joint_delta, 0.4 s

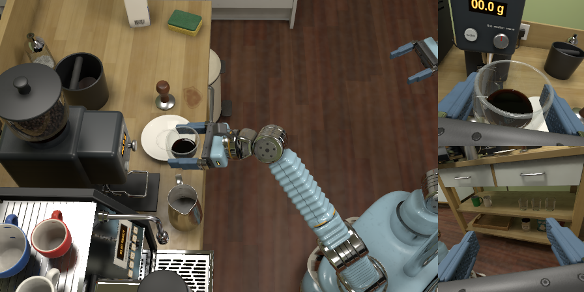R joints -33 -18 -54 98 46 88 83, 380 -314 852, 38 91 -19, 93 -37 5, 94. L joints -10 5 3 53 114 -61 34, 539 453 1070, 76 59 -26, 61 -79 -1, 85. Torso joints 160. Camera 1 809 2121, 38 -35 -86, -69 -73 -2

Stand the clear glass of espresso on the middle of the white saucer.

R500500500500500501500500 L517578503497511578536475
